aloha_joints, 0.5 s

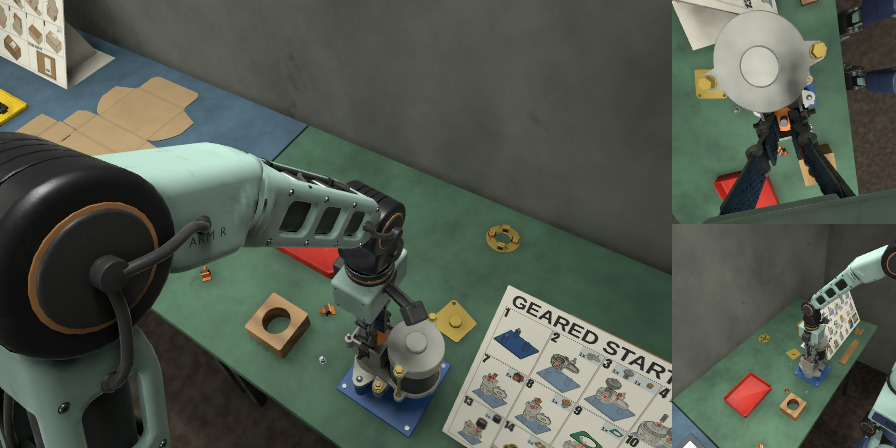R joints -22 21 -18 121 10 40 87, 427 44 1013, -1 0 -100, -100 -1 1, 16. Torso joints 442. Base. Camera 163 -159 1719, 45 42 -79, 58 -81 -10
[-0.388, 0.366, -0.320, 2.112, 0.179, 0.698, 1.511, 0.12, 0.442, 0.000, 0.000, 0.000]

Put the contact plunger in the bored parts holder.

[-0.391, 0.358, -0.323, 2.110, 0.174, 0.709, 1.515, 0.05, 0.443, 0.000, 0.000, 0.000]
